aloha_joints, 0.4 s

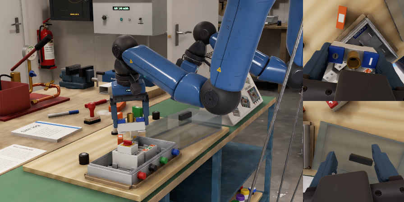R joints -18 -7 126 1 -97 2, 437 -99 163, 36 13 -92, 27 -96 -2, 65. L joints -8 8 105 7 -111 -42, 478 130 125, 3 -12 -99, -80 -60 5, 81. Torso joints 745. Base. Camera -200 1155 498, 49 -83 -25, -86 -51 -1
[-0.148, 0.146, 1.832, 0.123, -1.929, -0.728, 0.86, -0.311, -0.116, 2.203, 0.010, -1.691, 0.043, 0.69, 0.745, 0.000, 0.000, 0.000]

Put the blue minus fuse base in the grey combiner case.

[-0.186, 0.017, 1.893, 0.218, -1.862, -1.252, 0.76, -0.312, -0.115, 2.203, 0.009, -1.691, 0.043, 0.69, 0.745, 0.000, 0.000, 0.000]
